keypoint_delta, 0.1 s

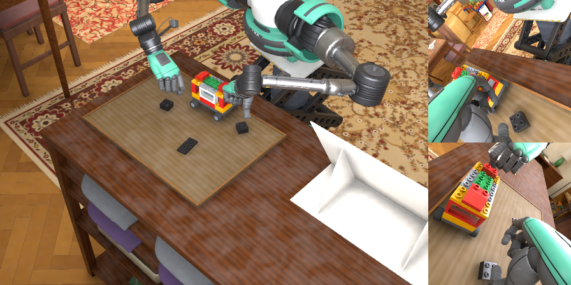R -143 1074 1322, 0 100 -2, 64 -2 -77, 23, tips 16 21 106, 17 73 108, 6 44 74, -10 40 66, -22 40 59. L 73 1060 1212, -1 100 0, 27 0 -96, 23, tips 16 -20 107, 17 -74 108, 6 -44 75, -10 -41 66, -21 -39 60. Base. Camera 1969, -1 70 71, 100 1 0

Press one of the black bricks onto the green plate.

R489512497494500495504501505t500500500i500500500m500500500r500500500l500500500 L500499500501501496499501505t500501499i500500500m500500500r500500500l500500500 B500500500
